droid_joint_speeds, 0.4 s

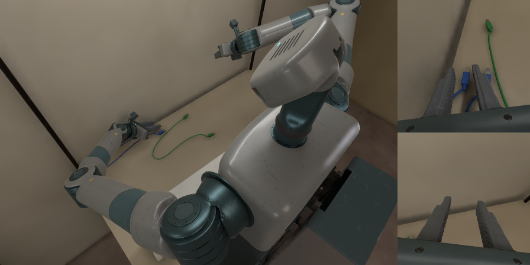R joints 117 72 -124 135 -139 78 97, 591 -444 334, 68 -29 -67, -42 -91 -3, 46. L joints 61 17 -92 61 -55 31 -71, 706 -87 36, 14 -80 -58, -98 -18 0, 31. Torso joints 824. Base. Camera -31 335 997, 44 -44 -78, -71 -70 0

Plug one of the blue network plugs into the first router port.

[0.00, 0.00, 0.00, 0.00, 0.00, 0.00, 0.00, 0.64, -0.05, -0.03, 0.04, -0.08, 0.01, 0.03, -0.08, 0.76, 0.000, 0.000, 0.000, 0.000]
